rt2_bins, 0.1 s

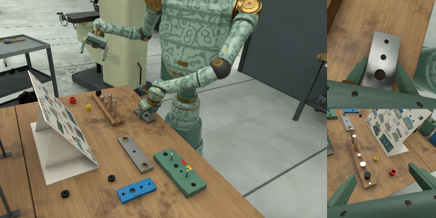R 272 -483 238, 74 36 -57, 62 -70 37, 110. L 324 -104 17, -18 -42 -89, -92 39 0, 56. Base. Camera 1233 428 699, -77 -36 -52, -47 88 8

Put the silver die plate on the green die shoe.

0 128 128 128 128 128 128 0 128 128 135 128 128 128 148 128 128 128
